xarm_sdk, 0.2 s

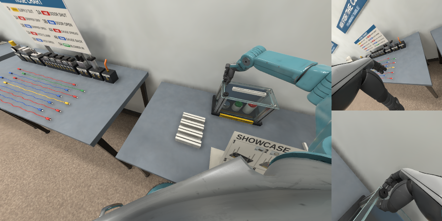R 542 -583 962, -1 0 -100, 86 -52 -1, 36, tips 15 21 124, 24 72 125, 6 73 126. L 423 377 1213, 0 0 -100, -100 0 0, 96, tips 15 12 123, 21 -106 124, 4 -106 125. Base. Head -20 52. Camera 127 -26 1390, 58 -21 -79, -34 -94 0
right.set_servo_cartesian([541.8, -582.7, 962.0, -179.7, 0.3, 58.8])
right.set_gripper_position(322)
right.move_thumb(14.9, 20.9, 124.5)
right.move_index(24.2, 71.6, 125.2)
right.move_middle(6.3, 72.8, 125.7)
left.set_servo_cartesian([423.1, 377.3, 1212.7, 179.9, -0.2, -90.0])
left.set_gripper_position(850)
left.move_thumb(15.2, 12.0, 123.1)
left.move_index(21.2, -105.7, 124.2)
left.move_middle(4.1, -106.2, 125.3)
base.move(0.0, 0.0, 0.0)
head.move(-19.9, 51.9)

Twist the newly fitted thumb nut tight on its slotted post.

right.set_servo_cartesian([543.1, -583.0, 963.0, -179.9, -0.2, 79.3])
right.set_gripper_position(327)
right.move_thumb(15.0, 20.3, 124.6)
right.move_index(24.2, 71.4, 125.4)
right.move_middle(6.3, 72.8, 125.8)
left.set_servo_cartesian([423.4, 377.3, 1212.6, 179.9, -0.1, -90.0])
base.move(0.0, -0.1, 0.0)
